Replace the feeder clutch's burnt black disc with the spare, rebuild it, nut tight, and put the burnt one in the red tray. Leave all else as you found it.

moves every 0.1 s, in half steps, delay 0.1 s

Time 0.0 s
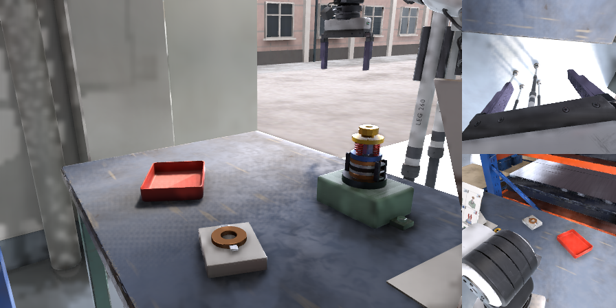C518 R578523503500600500424500565110e623489430

hold
B503498500
B512492500
B523484500
B534476500
B543470500
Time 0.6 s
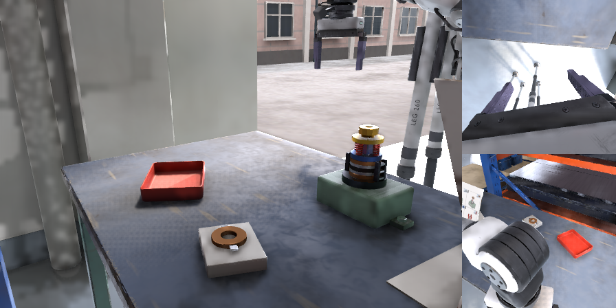C518 R568523500500600500424500565110e613489427

B549467500
B551465500
B551465500
B548467500
B542471500
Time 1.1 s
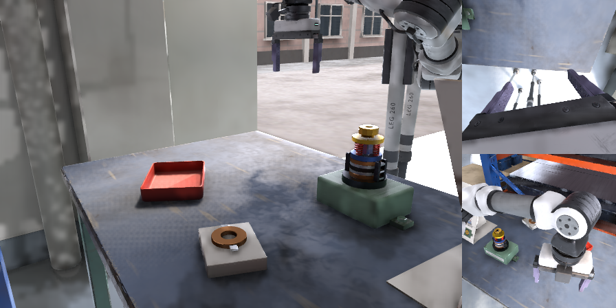C518 R534523491500600500424500565110e582489418

B533477500
B523484500
B512492500
hold
hold
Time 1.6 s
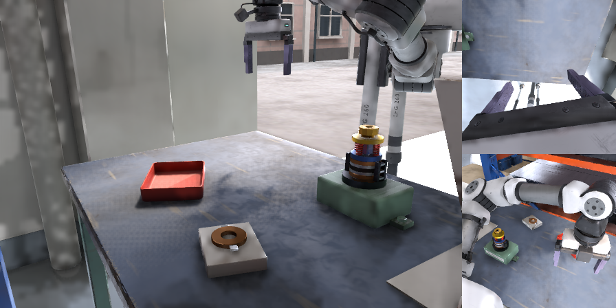C518 R524523488500600500424500565110e569489415

hold
hold
hold
hold
R501500499500500500460
R507500484500500500460
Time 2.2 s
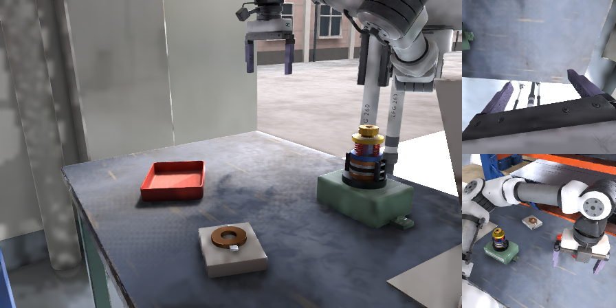C518 R525523488500600500424500565110e570489415

R515500465500500500460
R528502435
R538502411e584510448
R542502398500500500464e607502448
R545500395e617494458
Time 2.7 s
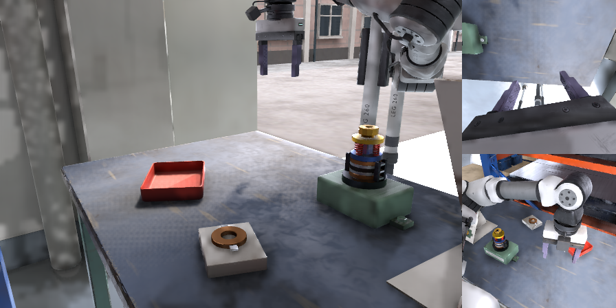C518 R533523467499600500424499565070e587491404

R545502395e617500467
R545502395e616498477
R545502395e613500485
R545500395e610496494
R545502395e603500501
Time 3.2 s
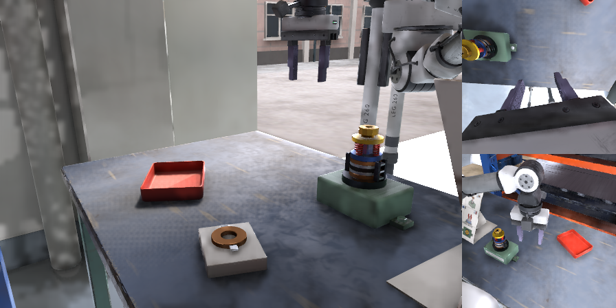C518 R546524439499600500424500565059e618492398

R545504395e599498508
R545506395e591498514
R545506395e578506512
R543508396e572498518
R542512404e560500517
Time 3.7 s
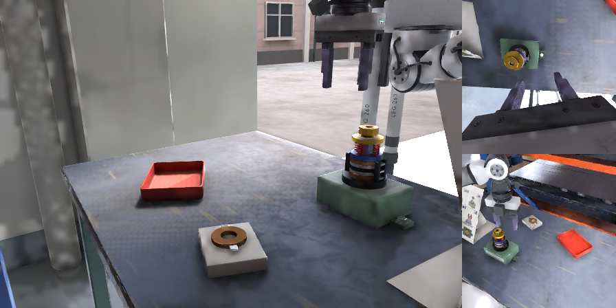C518 R556525414500600500424499565059e642492401

R532514428e540512508
R518516456e521516501
R508510480
hold
R500500500
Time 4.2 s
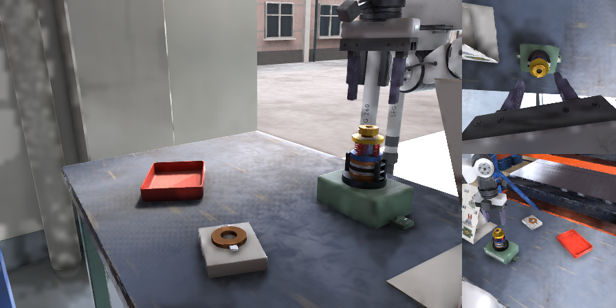C518 R561528403500600500424500565059e648494402

hold
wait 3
R499510501500516500500e503496503
R499522501500530500500e506492506
R500534500500536500500e506506500
R500542500500538500500e501524493
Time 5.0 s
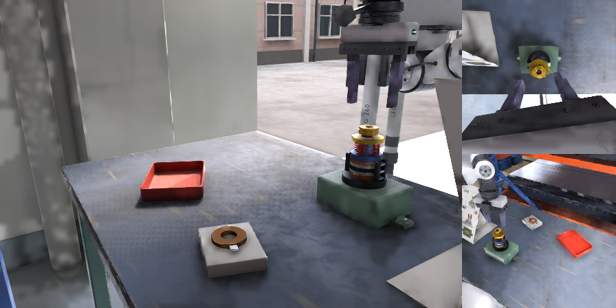C518 R561531404500600500434500575059e648494403

R500538500500538500500
R500528500499538499492
R500514500499538499500
R500504500500534500500
R500500500500520500500
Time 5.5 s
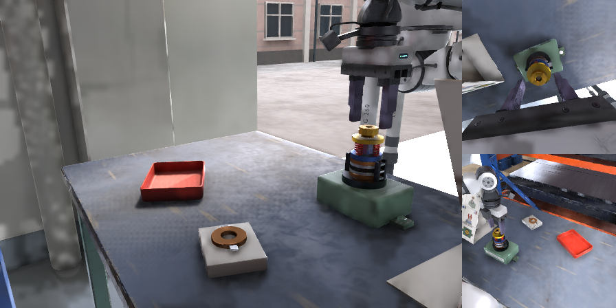C518 R561539404500600499467501594051e648501400

R500500500500508500500
hold
hold
hold
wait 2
R500508500500500500488
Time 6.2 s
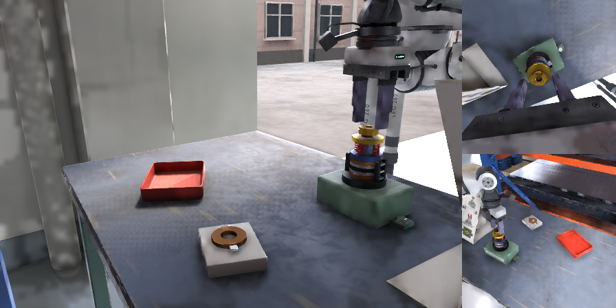C518 R561539404500600499470501596051e648501400

R500516500
R500518500
R500516500
R501510501
hold
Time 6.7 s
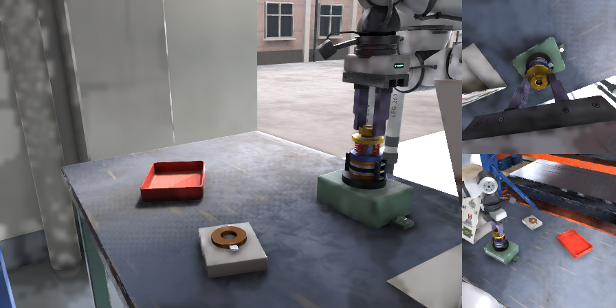C518 R561542404500600499470501596039e648503400

R500500500
R500500500500500500485
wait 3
R500500500500500500492
hold
hold
R500500500500454500500
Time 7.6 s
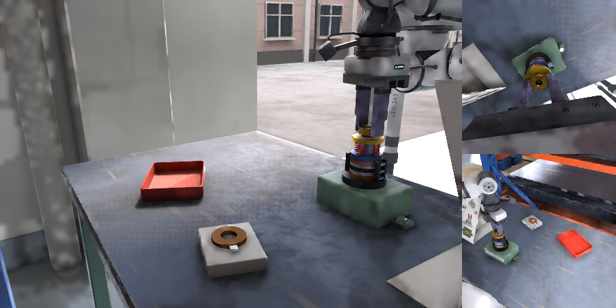C518 R561542404500600499470501596031e649503400

R500500500500410500500
R499500499500390500500
R499500499500388500500e507452518
R499500499500388500500
R499500499499390501500
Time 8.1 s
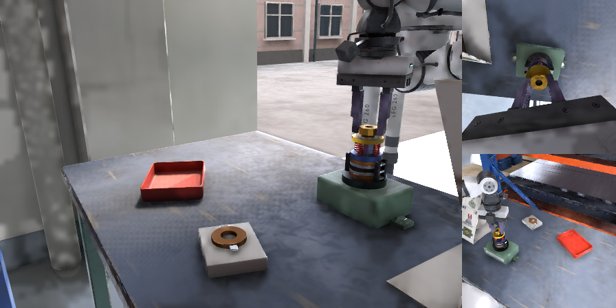C518 R561542404501600500406501534031e650493404

R499500499499390501500e501482507
R500500497500390500500e501490504
R500500497500390500500e501504499
R500500497497390500500e501496501
R501500499499390499500e501504499
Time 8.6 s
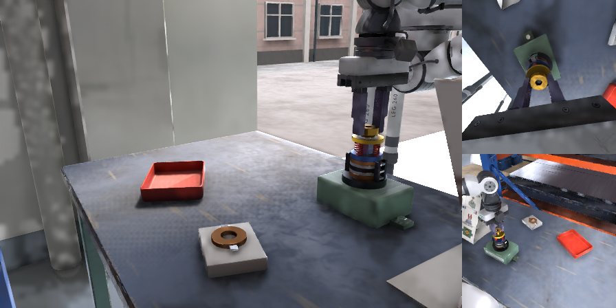C518 R561542404500600500422500438031e650490405

R501500499500390500500e503496503
R501500499500390500500e503502500
R501500499499390499500e501502499
R503500500499392499500e501510496
R503500500499392499500e500500500
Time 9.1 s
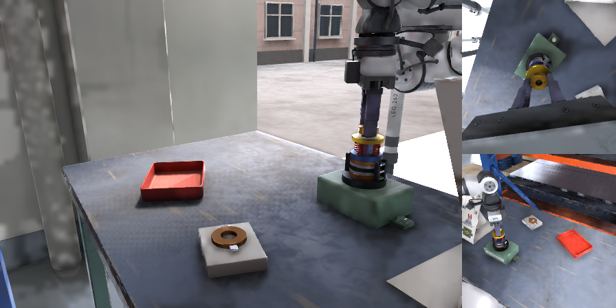C518 R561542404500600500511500401031e650491405

R503500500499390499500e500500500
R503500500499390499500e501496501
R501500501499390499500e500500500
R501500501499390499500e501496501
R501500501499390499500e499500499
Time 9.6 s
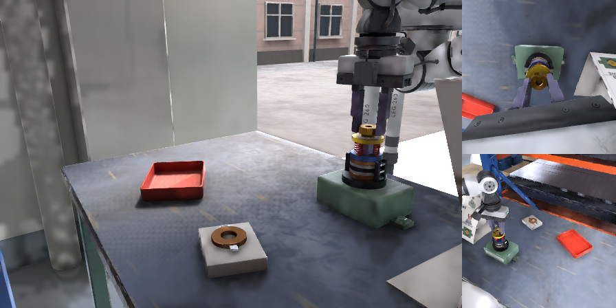C518 R561542403500600500590500457031e650491405

R501500501499392499500e499494501
R501500501500392500500e497500500
R500500503500390500500e499496501
R500500503500390500500e500500500
R500500503500390500510e499490504
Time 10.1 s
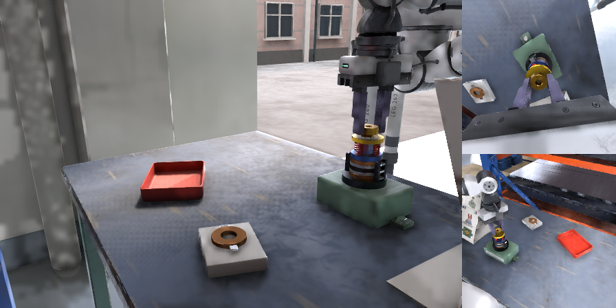C518 R561542403500600500584500554031e651490405

R499500501500390500509
R499500501500398500500
R499500501500436500500
R500498500500476500500
hold
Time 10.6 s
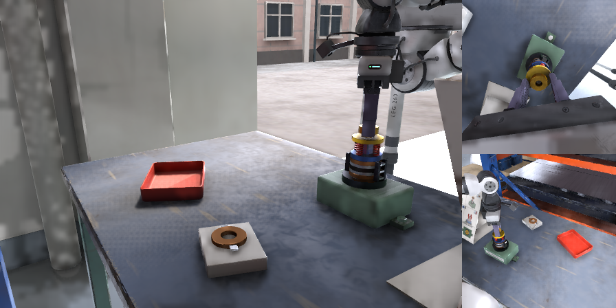C518 R561542404500600500530500595040e651483408

hold
hold
hold
R500500500500546500500
R500500500500594500500
R500502500500612500500e497554475
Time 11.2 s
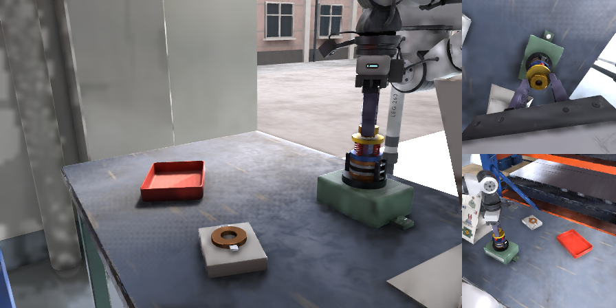C518 R561542404500600500560500580040e651487406

R500502500501612499500
R499500501501612499500
R500500500500614500500
R500500500500614500500
R500500500500612500500e499512496
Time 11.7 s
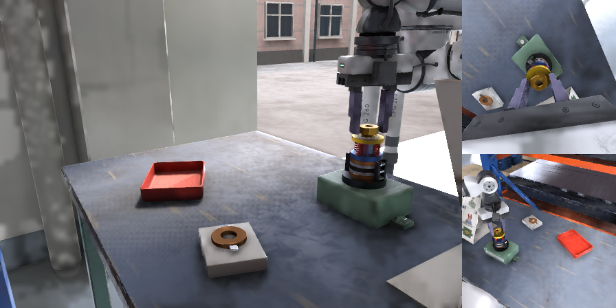C518 R561542404501600500598499479040e649500401

R500500500500612500500e500500500
R500500500500612500500e503492503
R500500500500614500500
R500500500500614500500e501498501
R500500500500612500500e500502500
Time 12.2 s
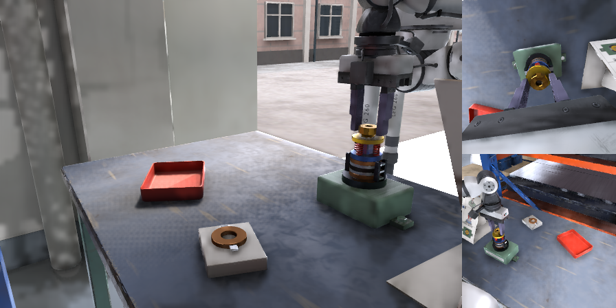C518 R561542404500600500540500408040e649500401

R500500500500612500500e501490504
R500500500501614499500
R501500499501612499500e500500500
R500500500500612500500e500500500
R500500500500612500500e503492503
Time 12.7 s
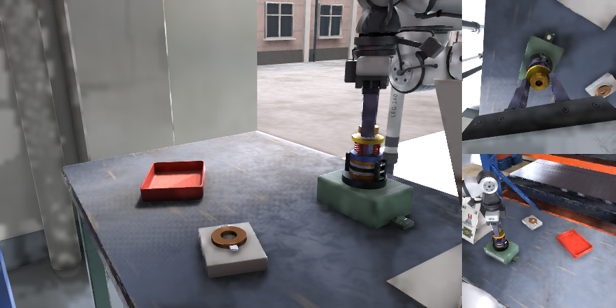C518 R561542403501600500442500419040e649499401

R500500500500614500500e500500500
R500500500500614500500e499504499
R500500500501612499500e500498500
R500500500501612499500e500498500
R500500500500614500500e501496501
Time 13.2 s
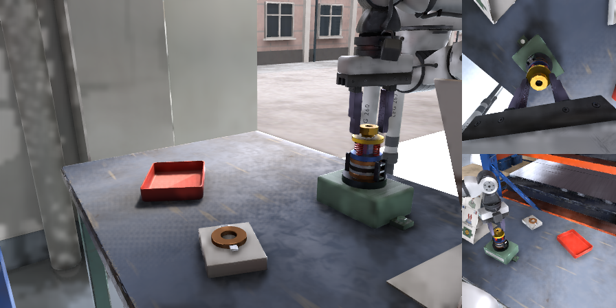C518 R561542404501600500402501520040e649499401

R500500500500614500500
R500500500500612500500e499496501
R500502500500612500487e500502500
R500500500500612500500
R500500500501606499500
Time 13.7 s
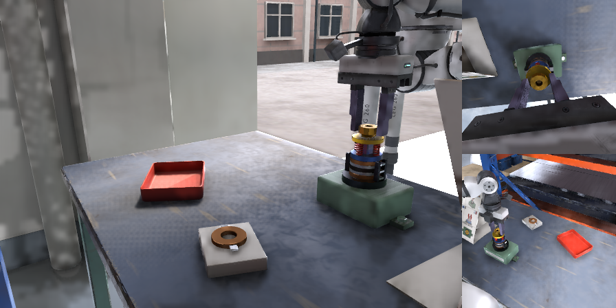C518 R561542404500600500458501591038e649502400

R500500500500568500500
hold
hold
R500500500501500499494
hold
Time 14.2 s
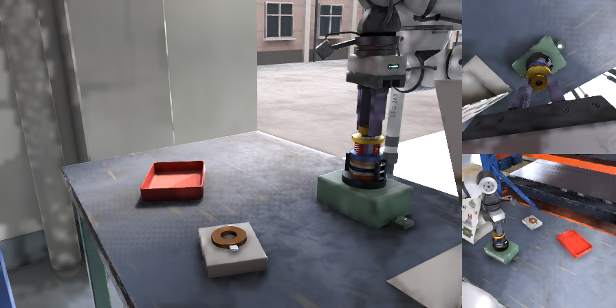C518 R561542404501600500487500599032e648505399

hold
R500500500500452500500e507478507
R500500500500406500500
R500500500500388500500
R500500500500388500500
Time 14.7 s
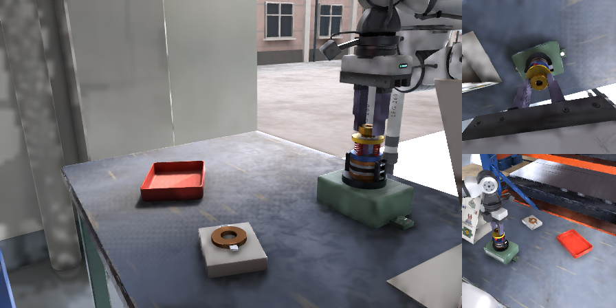C518 R561542404501600500438500578032e649499401

R500500500500388500500
R500500500499388501500e507450521
R500500500500388500500e503468514
R500500500500386500500e500488506
R500500500500386500500e500500500
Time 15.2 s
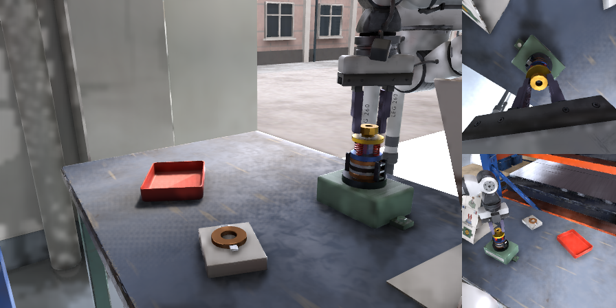C518 R561542404500600500403500476032e650491405

R500500500500388500500e499496501
R500500500500388500500e500500500
R500500500500388500500e499498501
R500500500500388500500e500500500
R500500500500386500500e499496501
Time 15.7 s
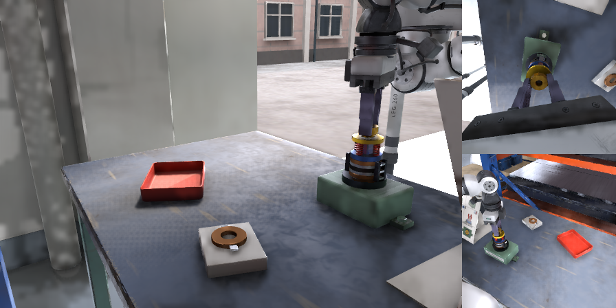C518 R561542404500600500462500408032e650490405

R500500500500386500500e499502499
R500500500500388500500e500500500
R500500500500388500500e497506497
R500500500500388500500e499496501
R500500500500388500500e499502499
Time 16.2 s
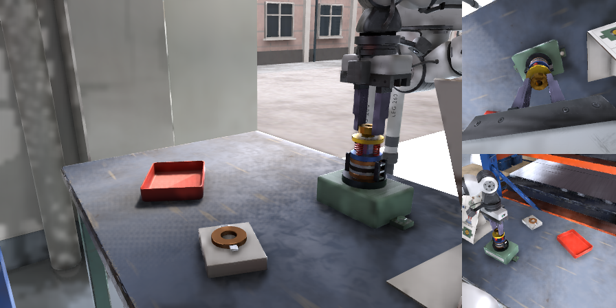C518 R561542404500600500560500420032e650490405

R500500500500386500500e500494503
R500500500500386500500e499502499
R500500500500386500500e500494503
R500500500500388500500e499502499
R500500500500388500500e499502499
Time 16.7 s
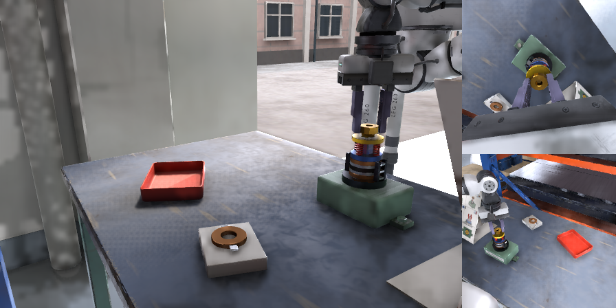C518 R561542404500600500599500512032e650490405

R500500500500388500500e500506497
R500500500500386500510e500488506
R500500500500386500509
R500500500500396500500e499486507
R500500500500434500500e499510496
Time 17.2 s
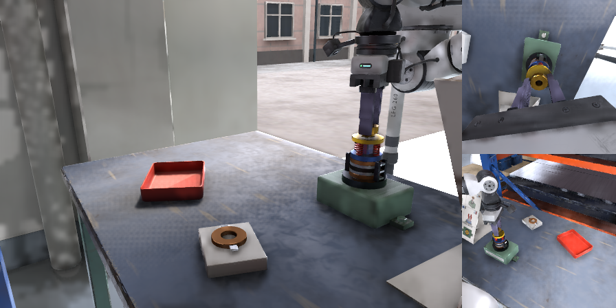C518 R561542404500600500542500591042e651487407

hold
R500500500500496500500
hold
R500500500
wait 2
R500500500500546500500
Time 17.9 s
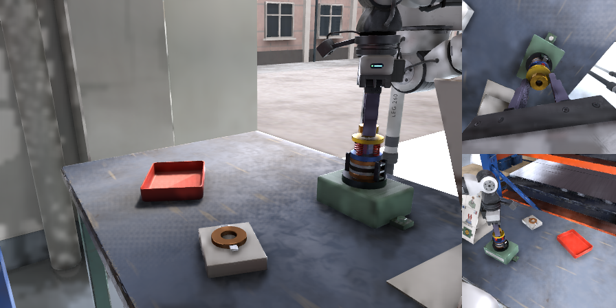C518 R561542404500600500531500595041e651488406

R500500500500592500500
R500500500500612500500e493550479
R500500500499614499500
R500500500499614499500
R500500500500612500500e499510496
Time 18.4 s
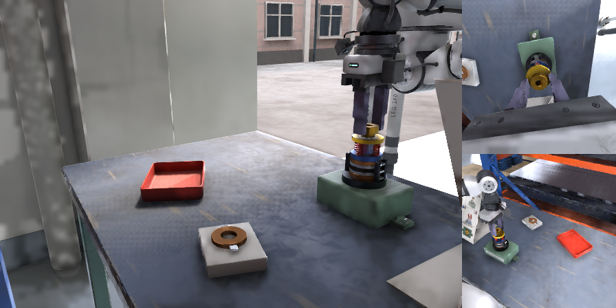C518 R561542404500600499592500539041e649499401

R500502500501612499500
R501500501500612500500e501496501
R500500500500614500500e503502500
R501500499500614500500e503494503
R500500500501612499500e499502499
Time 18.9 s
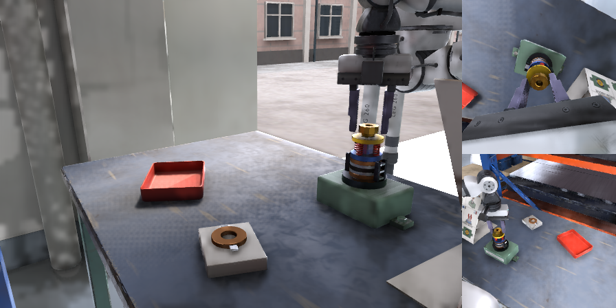C518 R561542404500600499580499440041e649499401

R500500500500612500500e499496501
R500500500500614500500e500502500
R500500500500614500500e501498501
R500500500501612499500e500498500
R500500500501612499500e501494501
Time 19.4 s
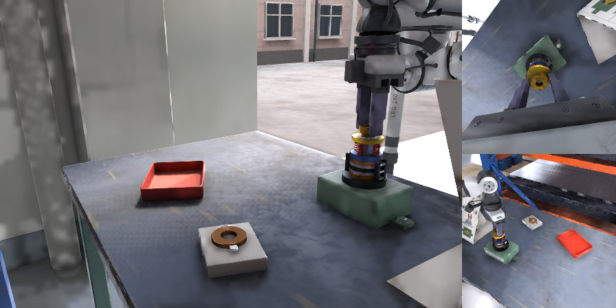C518 R561542404500600499488499401041e649499401

R500500500501614501500e501498501
R500500500501614501500e500510497
R500500500500612500500e500500500
R500500500500612500500e500500500
R501500501500612500500e501496501
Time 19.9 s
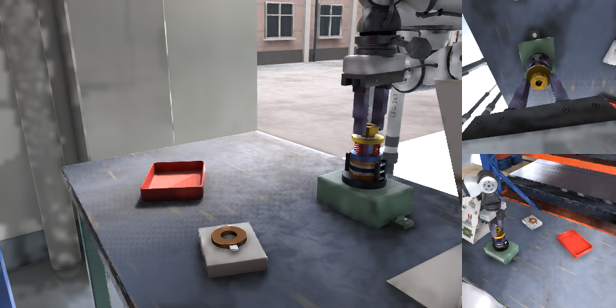C518 R561542404500600500408500460041e649499401

R500500500500614500500
R500500500500614500500e499496501
R500500500500612500500e499498501
R500500500500612500500e500492503
R500500500500614500487e496502499
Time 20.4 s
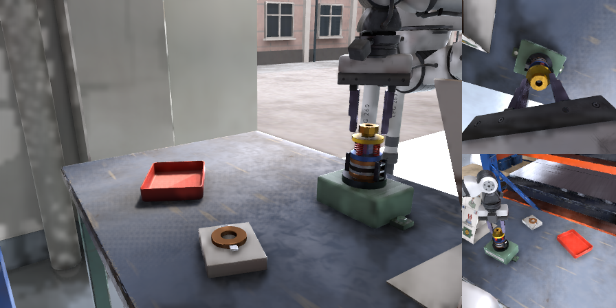C518 R561542404500600500419500559041e649499401

R500500500500614500500
R500500500500606500500
R500502500500566500500
R500500500500524500500
hold
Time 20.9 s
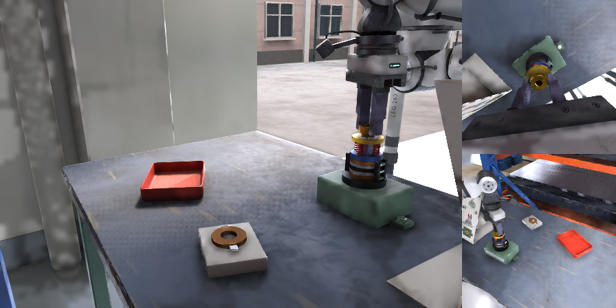C518 R561542404500600500488500599032e648505400

hold
R500500500500500500494
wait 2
R500500500500454500500
R500500500499406499500
R500500500499388499500e509450517
R500500500500388500500
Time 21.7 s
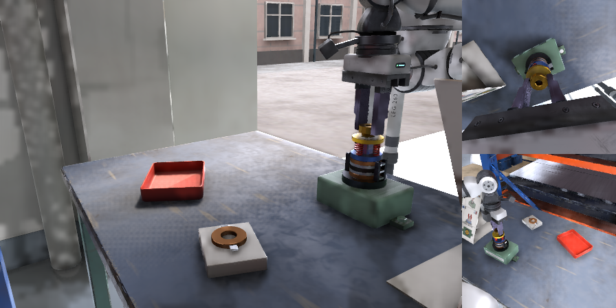C518 R561542404500600500439500579032e649499402

R500500500500386500500
R500500500499386499500
R500500500500388500500e502470513
R500500500500388500500e500486506
R500500500500386500500e499508496
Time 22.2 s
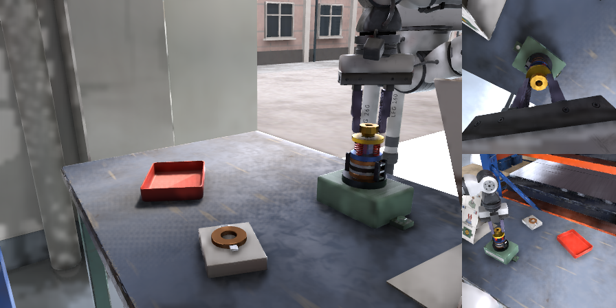C518 R561542404500600500400500498032e650490405

R500500500500386500500
R500500500500388500500e499502499
R500498500500388500500e501498501
R500498500500388500500e499504499
R500498500500386500500e500494503
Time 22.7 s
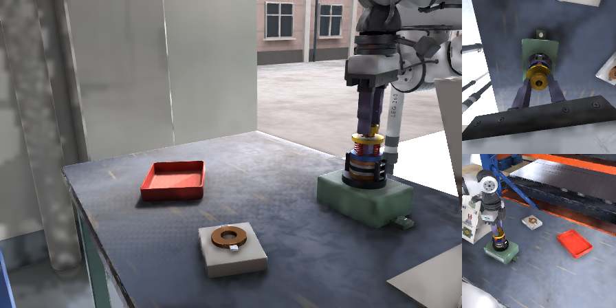C518 R561542404500600500461500408032e650490405

R500498500500386500500e499500499
R500498500500386500500e500500500
R500498500500388500500e500506497
R500498500500388500500e499498501
R500498500500386500500e500500500
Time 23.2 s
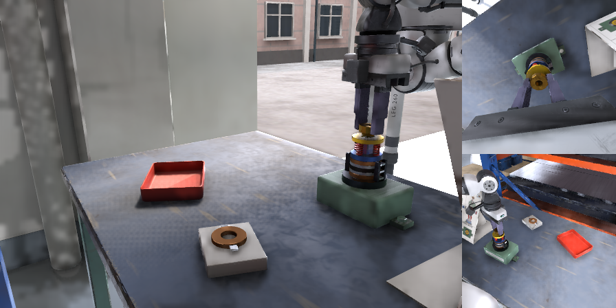C518 R561542404500600500551500414032e650490405

R500498500500386500500e500494503
R500498500500388500500e500498500
R500500500500388500500e500506497
R500498500500386500500e499502499
R500498500500386500500e499502499
